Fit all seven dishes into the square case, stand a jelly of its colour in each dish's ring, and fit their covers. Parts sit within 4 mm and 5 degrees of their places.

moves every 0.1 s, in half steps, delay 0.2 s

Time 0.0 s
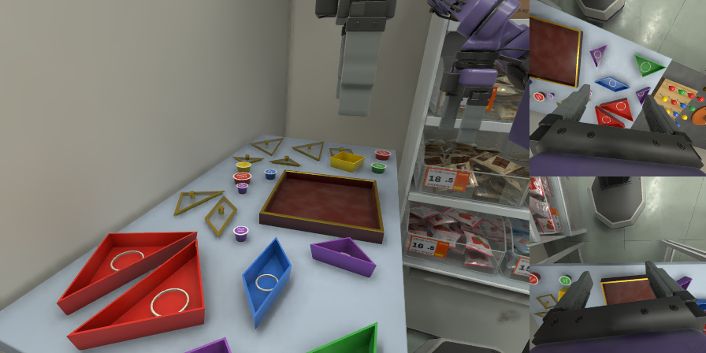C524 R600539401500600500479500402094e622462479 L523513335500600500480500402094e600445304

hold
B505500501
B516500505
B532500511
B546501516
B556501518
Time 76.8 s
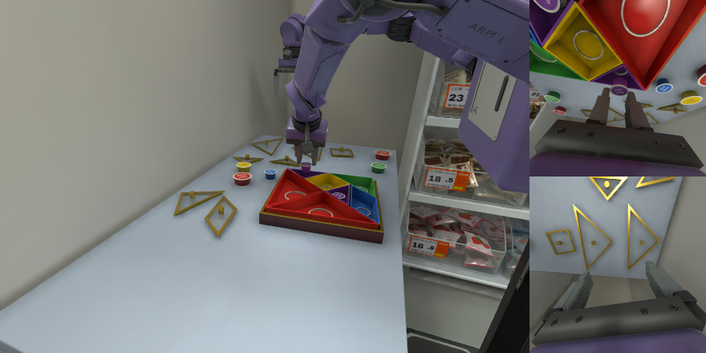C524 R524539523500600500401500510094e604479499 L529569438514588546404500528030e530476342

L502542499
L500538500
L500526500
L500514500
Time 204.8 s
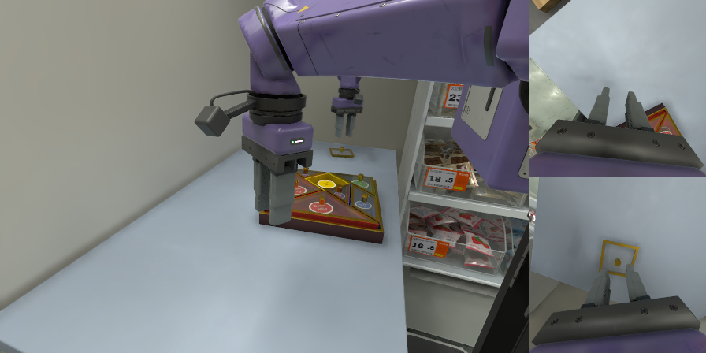C524 R571570505500600500404500473030e617448483 L502551339500600500452500588031e550492270

R500526500
R500516500
hold
R500502500
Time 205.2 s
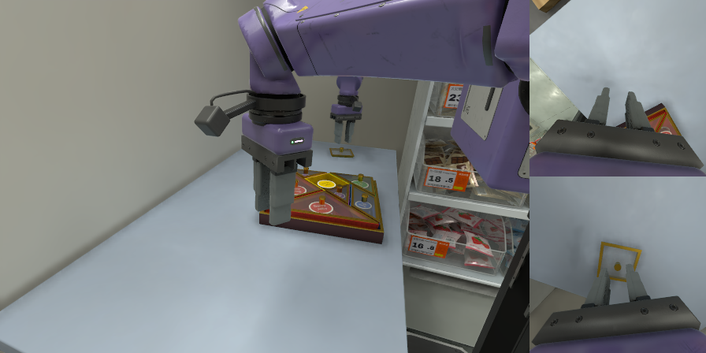C524 R571576505500600500404500473030e615451486 L502551339500600500452500588031e550492270

hold
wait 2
R500516500
R500532500
R500540500
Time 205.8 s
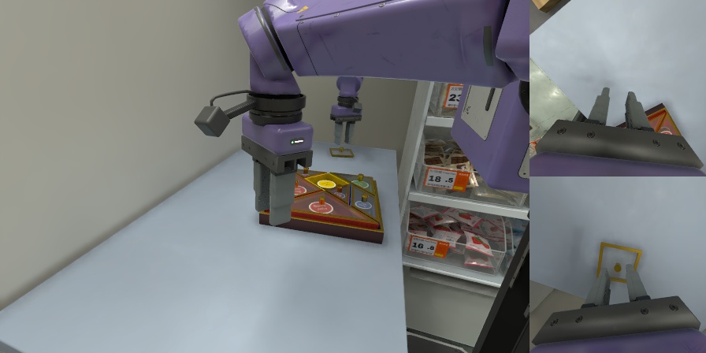C524 R571576505500600500404500473030e614452486 L502551339500600500452500588031e550492270

R501536502498500501500
R500524500
hold
hold
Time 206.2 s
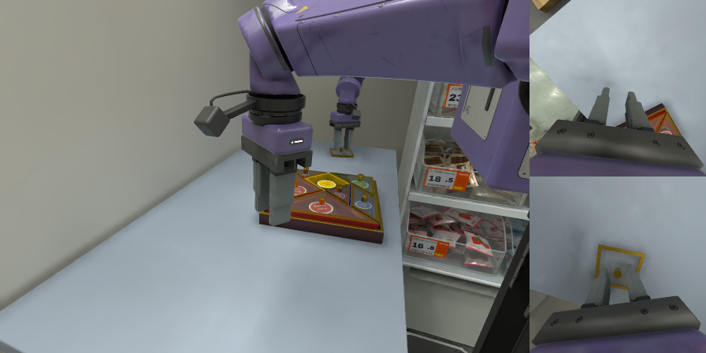C524 R571582505500600500404500473030e611455489 L502551339500600500452500588031e550492270

R500498500501500502470
hold
hold
hold
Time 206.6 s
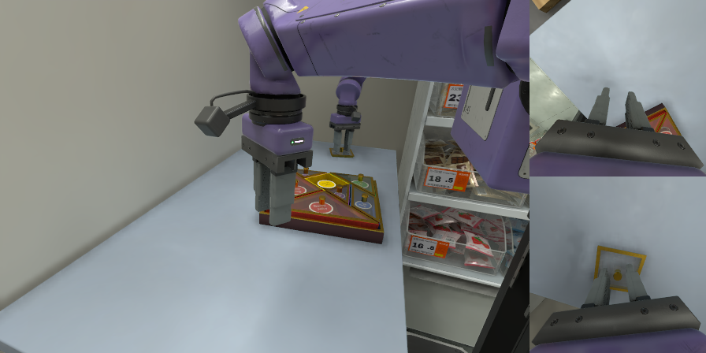C524 R571583505499600499404499473030e611456489 L502551339500600500452500588031e550492270

R500500500
hold
hold
hold
